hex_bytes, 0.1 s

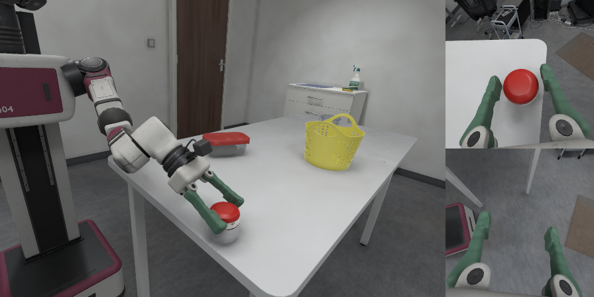R -433 385 210, 63 74 26, 24 13 -96, 100. L 27 276 381, 74 57 -35, -42 0 -91, 74. Camera 1082, 2 36 93, 100 -7 0

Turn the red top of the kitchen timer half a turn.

7FF8007FF8008008000008008018008008008007B7
